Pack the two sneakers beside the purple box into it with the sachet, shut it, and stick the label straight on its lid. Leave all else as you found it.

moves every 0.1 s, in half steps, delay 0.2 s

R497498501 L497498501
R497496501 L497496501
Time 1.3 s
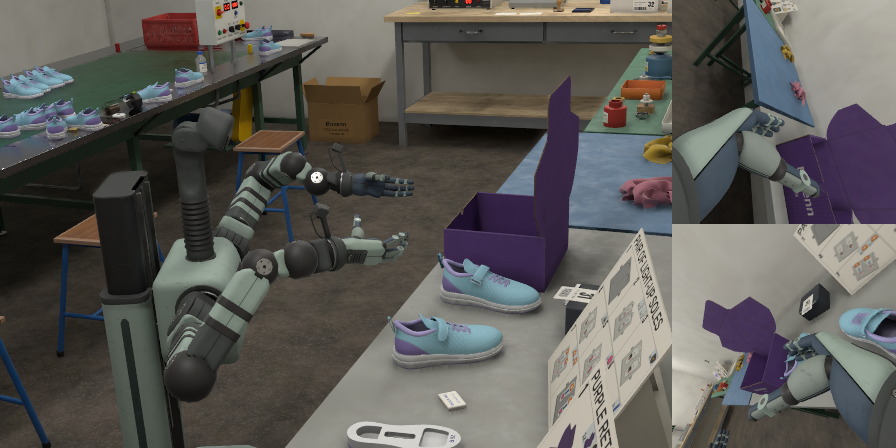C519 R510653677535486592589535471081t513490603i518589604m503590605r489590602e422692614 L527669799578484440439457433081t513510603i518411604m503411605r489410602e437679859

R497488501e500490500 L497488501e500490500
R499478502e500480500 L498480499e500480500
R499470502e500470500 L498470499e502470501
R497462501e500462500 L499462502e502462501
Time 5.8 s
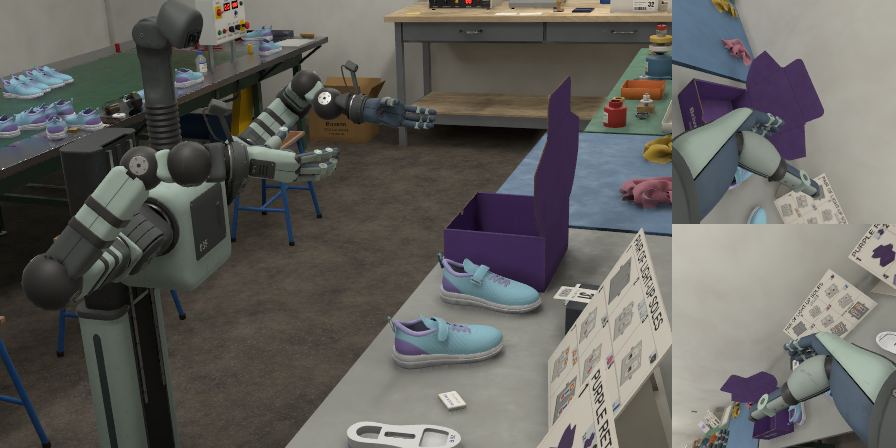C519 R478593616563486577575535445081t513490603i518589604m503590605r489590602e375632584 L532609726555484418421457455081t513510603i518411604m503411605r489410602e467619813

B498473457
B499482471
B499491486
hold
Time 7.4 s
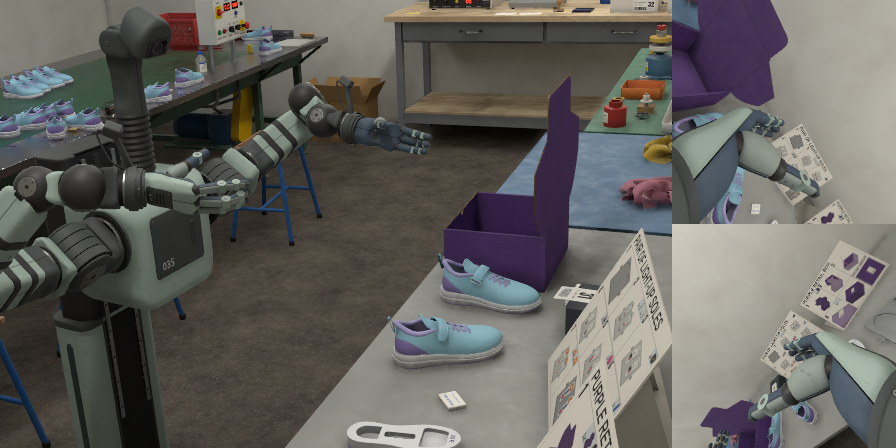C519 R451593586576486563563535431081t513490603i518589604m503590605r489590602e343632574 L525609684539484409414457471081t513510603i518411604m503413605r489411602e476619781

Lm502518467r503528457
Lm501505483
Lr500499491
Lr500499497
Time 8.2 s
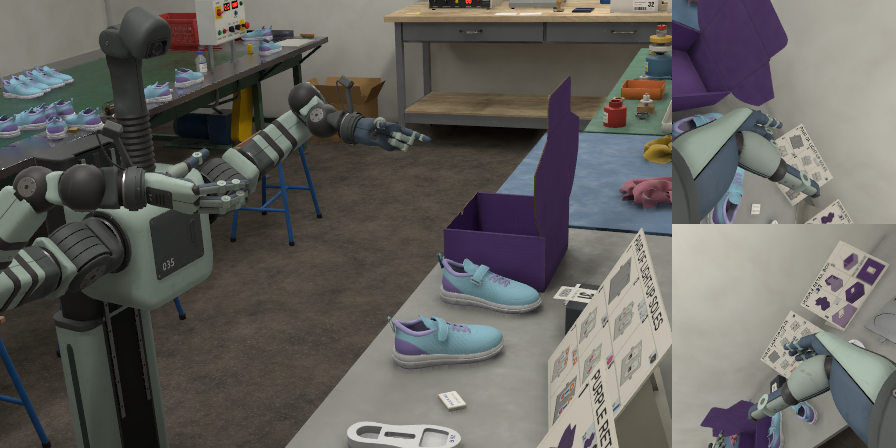C519 R451593586576486563563535431081t513490603i518589604m503590605r489590602e343632574 L525609684539484409414458471060t513510603i513413604m505464563r492466556e476619781

L504554431529506500500t500491494i500503494
L505560422534506498500i500503494
L504564419534508498500
L503564421534508498500t501502491i500502497
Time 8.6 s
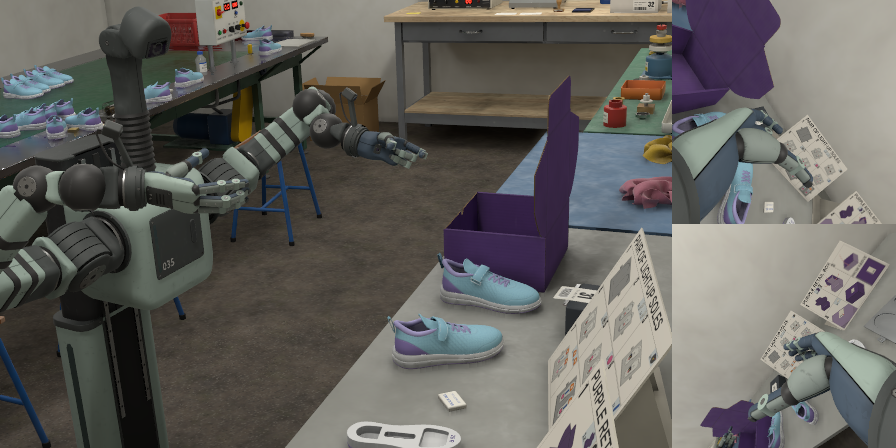C519 R451593586576486563563535431081t513490603i518589604m503590605r489590602e343632574 L525618674535498406413462468039t512497602i513428595m505464563r492466556e480613773

L503564421534508498500t499501490
L503564421534508498500t499498493
L503562421533508500500t500497497i500501500
L503564421533508500500t500496501i500505499m500500499r500500499e514498397
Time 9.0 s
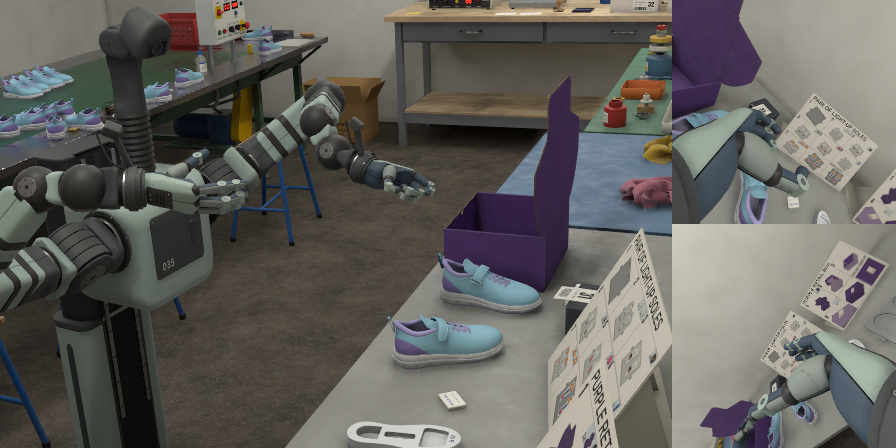C519 R451593586576486563563535431081t513490603i518589604m503590605r489590602e343632574 L527633656530522407411472465036t513495597i513430592m505464563r492466556e486606755

L504564419534508498500t500499498i500500501e510504395
L504562419534508498500t500501499i500499501
L503562421534508498500t500500497i500498500
L503566421534508498500m500500501r500500501
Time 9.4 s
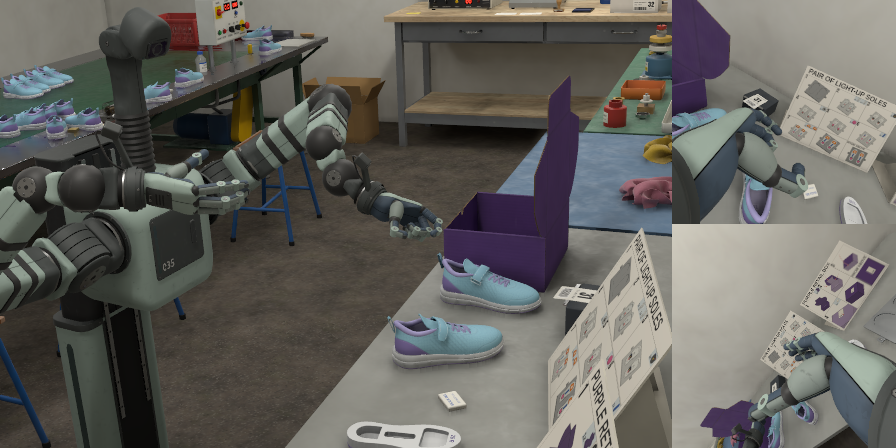C519 R450593586576486563563535431081t513490603i518589604m503590605r489590602e343632574 L528647639524545414408482465031t513491594i513432592m505464562r492466555e488604733

L504564419534508498500
L504564419533508500500
L504566424530508498500
L506568435525506497500
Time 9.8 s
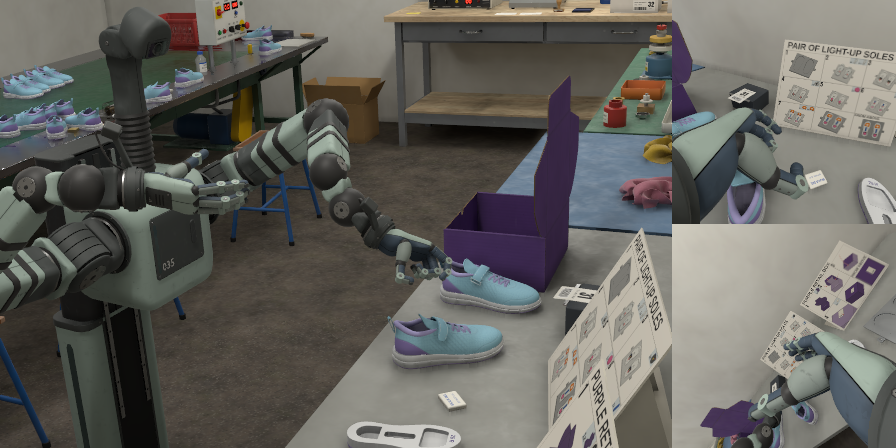C519 R450593586576486563563535431081t513490603i518589604m503590605r489590602e343632574 L529662622520565427406492467032t513491591i513430592m505464563r492466556e486607709

L509568449520504499500
L512570463514502500500
L513570475507502500500
L514570485
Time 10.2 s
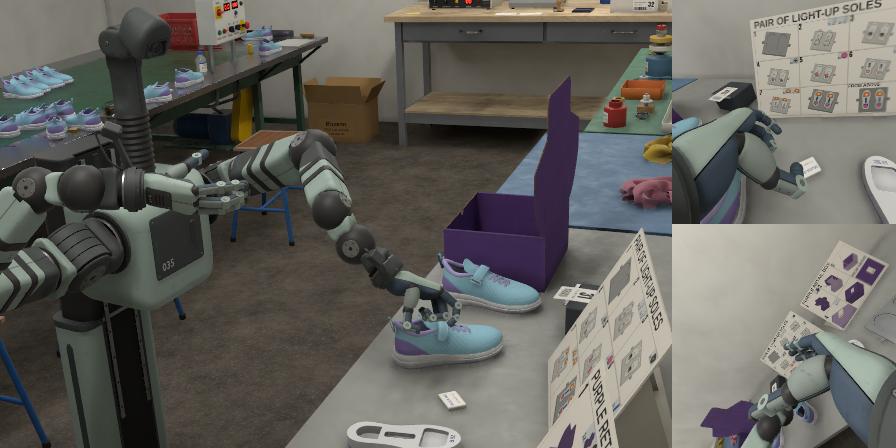C519 R450593586576486563563535431081t513490603i518589604m503590605r489590602e343632574 L530677607517579441404499471032t513491591i513430592m505464563r492466556e479618688

L514562493500500500500
L509544497
L504526500
L501510503
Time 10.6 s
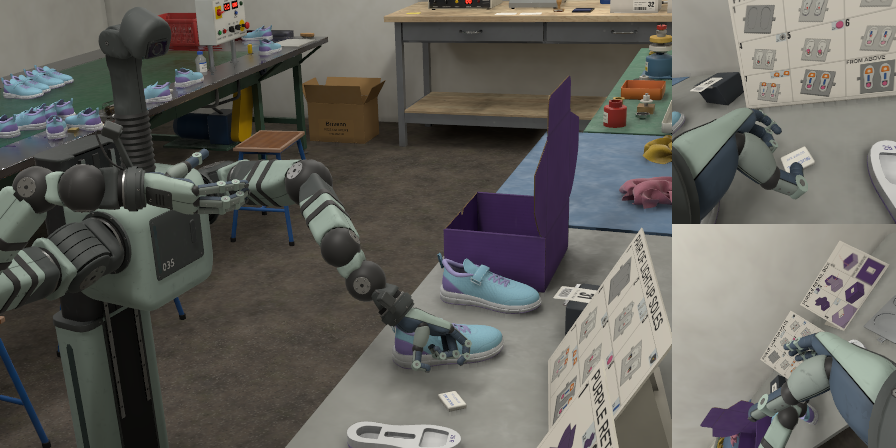C519 R451593586576486563563535431081t513490603i518589604m503590605r489590602e343632574 L533692603516581444404500472032t513491591i513430592m505464563r492466556e477630681

hold
hold
hold
hold
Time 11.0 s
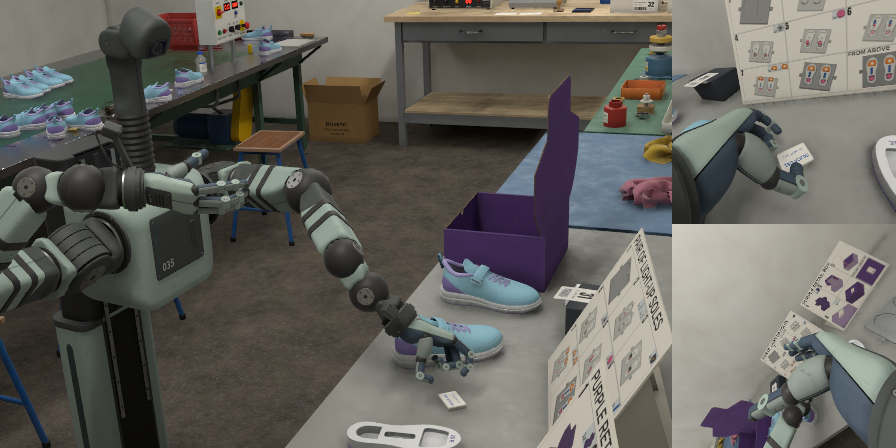C519 R450593586576486563563535431081t513490603i518589604m503590605r489590602e343632574 L534696602516581443404500472032t513491591i513430592m505464563r492466556e476633680

hold
L498498506
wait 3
L503514502500502500500
L509530501500504500500
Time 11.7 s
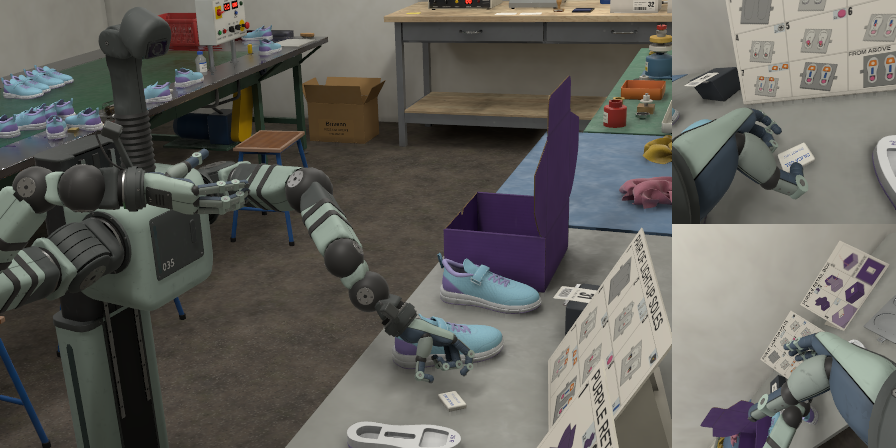C519 R450593586576486563563535431081t513490603i518589604m503590605r489590602e343632574 L534696602516581443404500472032t513491591i513430592m505464563r492466556e477632680

L509536501
L505530503
L501524503500502500500
L501522503
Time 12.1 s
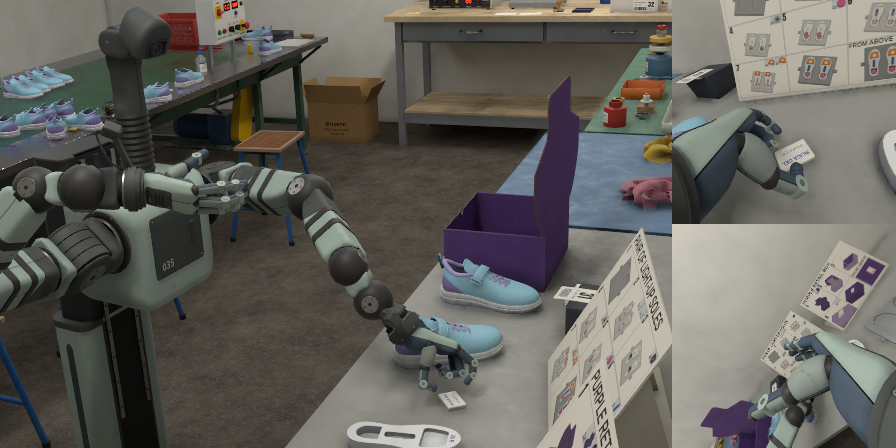C519 R450593586576486563563535431081t513490603i518589604m503590605r489590602e343632574 L535701602515581443404500473032t513491591i513430592m505464563r492466556e477636680

L498520503
L500518504
L498514503
L498512503500500500500
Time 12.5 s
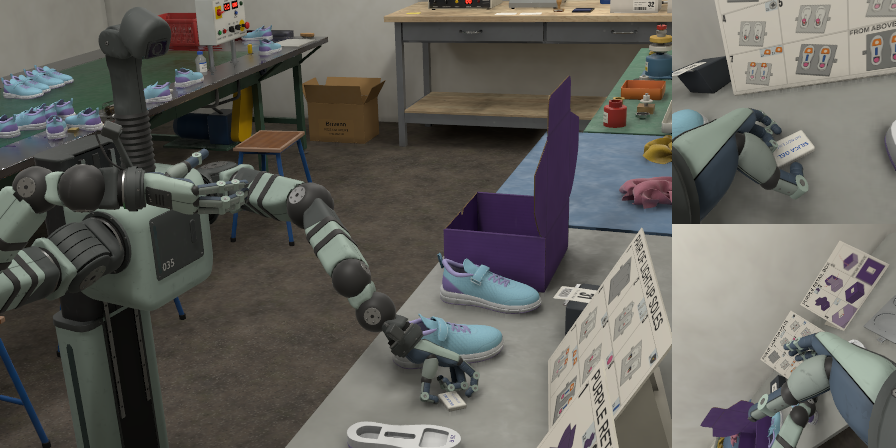C519 R450593586576486563563535431081t513490603i518589604m503590605r489590602e343632574 L536706602515581443403500474032t513491591i513430592m505464562r492466556e477640679

hold
Lm500499501
hold
L498506503
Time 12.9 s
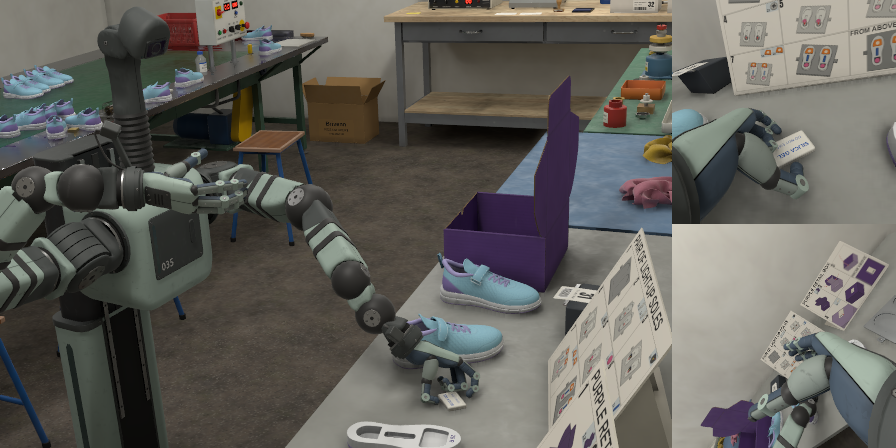C519 R450593586576486563564535431081t513490603i518589604m503590605r489590602e343632574 L536706602516581443403501474032t513491591i513430592m505464562r492466556e477641679

L496500502t499498500i500501500
L496498502t500495500i501505500m500500501
Li500504500
Li500505500
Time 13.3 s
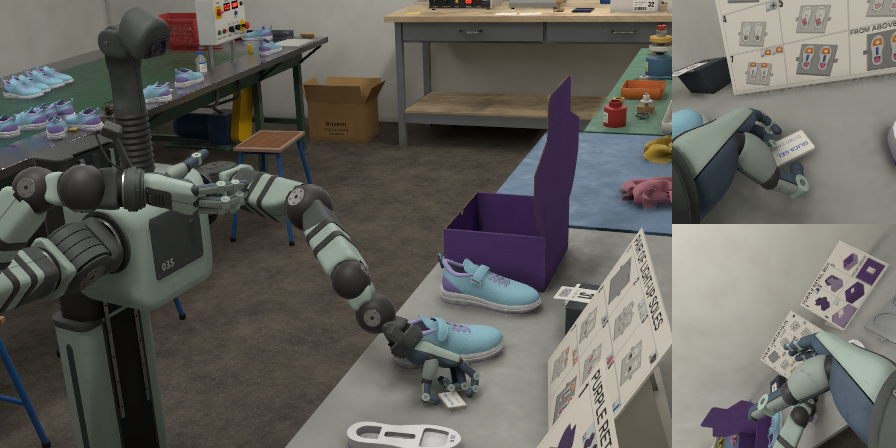C519 R450593586576486563563535431081t513490603i518589604m503590605r489590602e343632574 L536706602516581444403501474032t513491591i513431592m505463562r492466556e477640679

Lt500496500i500505500
Li501505500
L500500504t500498500i500505500
Lt500503499i501505500
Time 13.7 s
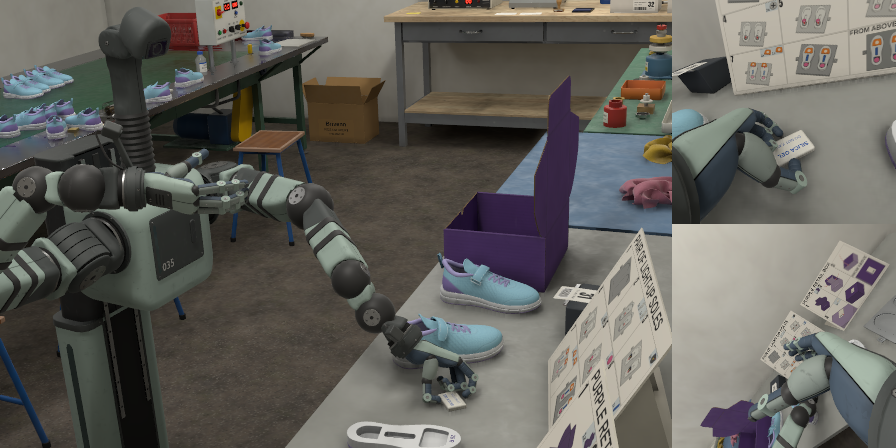C519 R450593586576486563563535431081t513490603i518589604m503590605r489590602e343632574 L536706602515581443403500474024t513486591i513437592m505463562r492466556e477640679

hold
Lt500498499i500502499r500500499
Lt500494499i500503498m500500498r500500497
Li500503498m500500497
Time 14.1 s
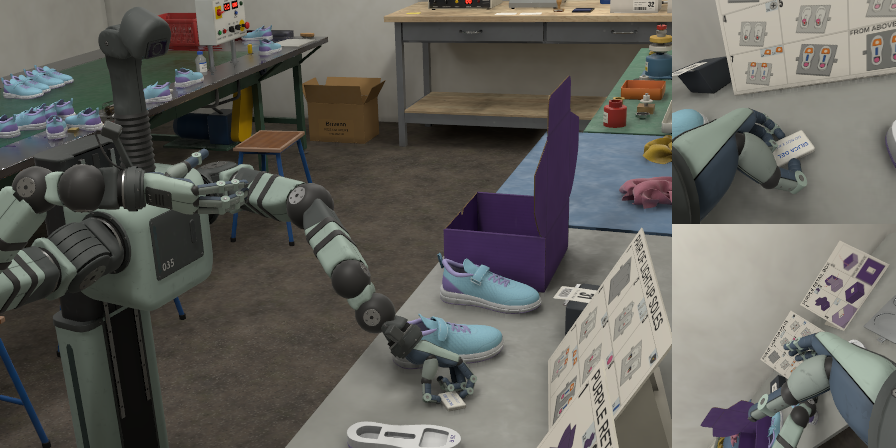C519 R450593586576486563563535431081t513490603i518589604m503590605r489590602e343632574 L536706602515581443403500474022t513487591i514442592m505463562r492466556e477640679

Lt500495499i501505498r500500498
Lt500498499i501504499m500500497r500500498
Lr500500498
Lm500500497r500500498
